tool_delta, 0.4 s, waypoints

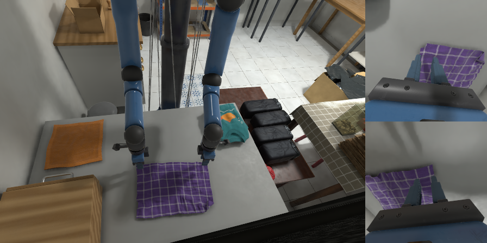R -119 833 344, 2 99 -10, -16 10 98, 26. L 192 833 373, 2 99 -10, 6 -10 -99, 26. Base. Camera 900, 8 81 59, 99 -10 0

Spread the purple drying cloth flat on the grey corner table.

R506505553491501495500 L501498553509498502500 B500500500
